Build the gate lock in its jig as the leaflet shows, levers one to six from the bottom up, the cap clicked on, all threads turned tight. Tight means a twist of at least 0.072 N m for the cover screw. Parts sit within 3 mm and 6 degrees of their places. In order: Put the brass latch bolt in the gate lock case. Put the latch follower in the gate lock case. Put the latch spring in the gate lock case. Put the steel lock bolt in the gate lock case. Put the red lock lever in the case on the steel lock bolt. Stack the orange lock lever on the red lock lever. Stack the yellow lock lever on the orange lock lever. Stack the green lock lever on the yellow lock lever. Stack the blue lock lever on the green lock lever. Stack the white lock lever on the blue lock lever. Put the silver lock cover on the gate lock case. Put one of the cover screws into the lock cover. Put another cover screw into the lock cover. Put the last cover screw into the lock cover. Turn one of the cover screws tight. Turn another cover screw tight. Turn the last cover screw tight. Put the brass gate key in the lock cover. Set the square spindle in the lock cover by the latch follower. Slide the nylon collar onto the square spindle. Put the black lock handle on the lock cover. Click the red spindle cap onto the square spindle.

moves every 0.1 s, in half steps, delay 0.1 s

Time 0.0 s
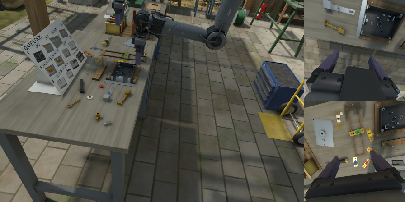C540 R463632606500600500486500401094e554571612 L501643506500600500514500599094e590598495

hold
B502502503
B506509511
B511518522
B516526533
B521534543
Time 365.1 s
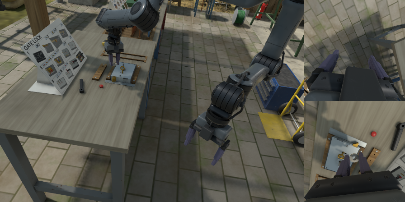C540 R466662523500600500413500451029e502569460 L555639354488598488428500569094e622595428

R547510575500446500500e504536544
R542520567502454499500e515540545
R526528539502472499500
R508530515500488500500
R501520502
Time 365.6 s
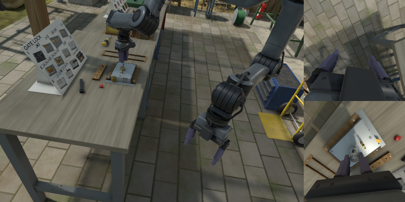C540 R476667539500600500438500422029e504578471 L555639354488598488428500569094e622596428

hold
hold
R500500500
hold
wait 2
R500502503496500495500
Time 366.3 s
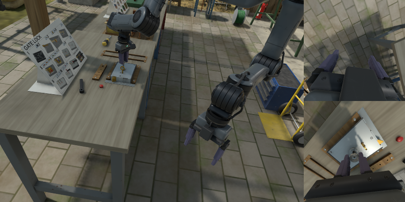C540 R476668539500600500438500421029e504579472 L555639354488598487428500569094e622596428

R500502503492500491500
R500506503492500491500
R500510500495500494500
R502508499
hold
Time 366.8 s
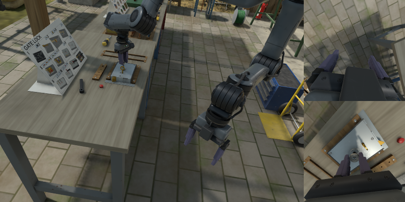C540 R476670540506600495438499421029e501580477 L555639354488598487428500569094e622596428

hold
hold
hold
R500514500
R500528500
R500532500
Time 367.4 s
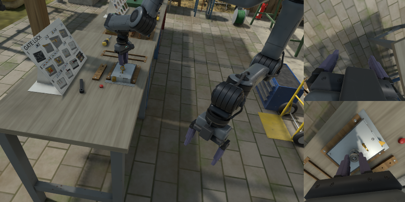C540 R476672540506600495438499421029e501581477 L555639354488598487428500569094e622596428

R500528500500500500500
R500516500
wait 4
R499500498500500500510
R500500500500500500508
R500500500
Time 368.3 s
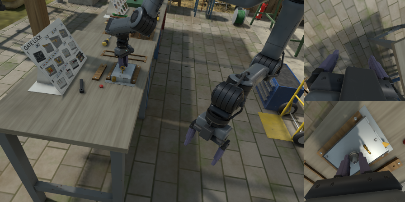C540 R476677540506600495438500421029e502581478 L555639354488598487428500569094e622596428

hold
hold
hold
hold
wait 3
R500480500
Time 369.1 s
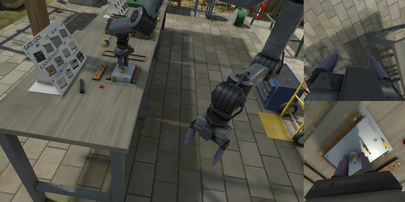C540 R476677540506600495438500421037e502581478 L555639354488598487428500569094e622596428

R499458498500500500503
R486438491500504500500e474478483
R474428480502508499500e445454471
R447448458503516500500e449448463
R428480439503526500500e466454461
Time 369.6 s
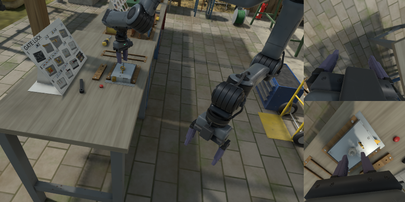C540 R474664537506600495436500423040e496576474 L555639354488598487428500569094e622595428

R420496429503528500500e474458464
R415498431504528502500
R415498431503530503500
R417500429503530503500
R415500431504528502500
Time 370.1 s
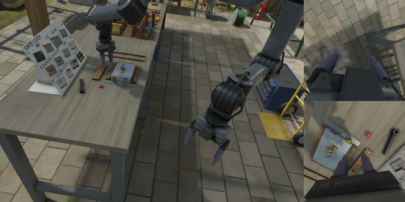C540 R452662519504600497418501442040e489565465 L555639354488598487428500569094e622596428

R415498431503528503500
R417498432503528503500
R419504432503528503500e466468506
R430524442503526503500e465480520
R444546454503520503500
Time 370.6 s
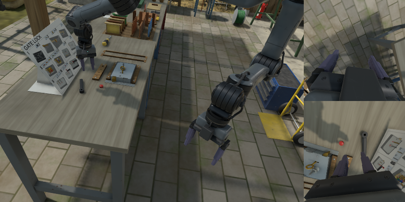C540 R429662500501600499406501466040e481556464 L555639354488598487428500569094e622596428

R470568475501510502500
R491578492498504501500
R501568502
R501548502
R500526500
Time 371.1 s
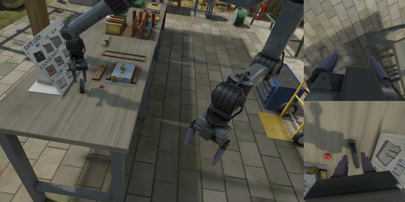C540 R421679494500600500403500476040e475561478 L555639354488598488428500569094e622596428

hold
hold
hold
hold
hold
hold
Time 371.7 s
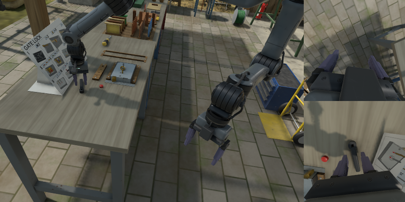C540 R421682494500600500403500476040e475563481 L555639354488598487428500569094e622596428

R502514499500498500500
R502530499500496500500
R501534502
R498530501500498500500
hold
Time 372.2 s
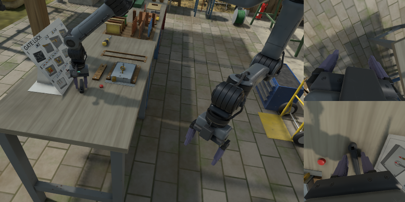C540 R421688494500600500404500474040e474566488 L555639354488598487428500569094e622596428

R500504500
hold
R500502500500500500460
hold
hold
